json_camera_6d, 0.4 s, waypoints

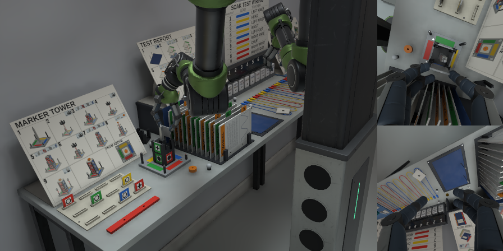R 357 -250 1538, -9 75 65, -86 27 -43, 50, tips 0 -34 145, 12 33 146, -12 33 146. L -81 0 1368, -3 96 29, -89 -15 43, 29, tips 0 25 145, 12 -26 147, -12 -16 145. Base. Camera 715, -6 -90 -43
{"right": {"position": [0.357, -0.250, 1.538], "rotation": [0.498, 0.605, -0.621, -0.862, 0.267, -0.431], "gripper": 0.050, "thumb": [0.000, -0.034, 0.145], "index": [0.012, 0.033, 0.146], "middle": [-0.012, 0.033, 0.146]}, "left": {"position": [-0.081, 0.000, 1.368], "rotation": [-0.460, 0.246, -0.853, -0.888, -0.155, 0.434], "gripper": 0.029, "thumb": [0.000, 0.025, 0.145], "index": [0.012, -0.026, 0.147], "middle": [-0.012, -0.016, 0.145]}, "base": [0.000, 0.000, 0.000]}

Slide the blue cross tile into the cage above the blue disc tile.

{"right": {"position": [0.357, -0.250, 1.538], "rotation": [0.498, 0.605, -0.621, -0.862, 0.268, -0.430], "gripper": 0.049, "thumb": [0.000, -0.034, 0.145], "index": [0.012, 0.033, 0.146], "middle": [-0.012, 0.033, 0.146]}, "left": {"position": [-0.079, 0.023, 1.379], "rotation": [-0.463, 0.250, -0.851, -0.886, -0.149, 0.438], "gripper": 0.014, "thumb": [0.000, 0.019, 0.143], "index": [0.012, -0.015, 0.144], "middle": [-0.012, -0.017, 0.145]}, "base": [0.000, 0.000, 0.000]}
